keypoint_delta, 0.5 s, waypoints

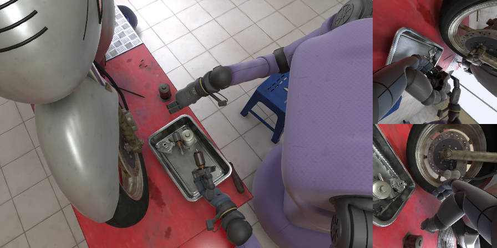R -66 845 473, -39 87 31, -82 -17 -55, 64, tips 17 1 105, 26 80 107, 7 80 107. L 11 828 215, -26 -40 88, 40 -87 -28, 45, tips 17 -10 105, 26 -70 107, 7 -70 107. Camera 1386, -4 91 42, 100 5 0

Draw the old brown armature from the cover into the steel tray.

R526418432534525440518516451t500500500i500500500m500500500 L500500500494512504506485496t502467492i500524493m500514497
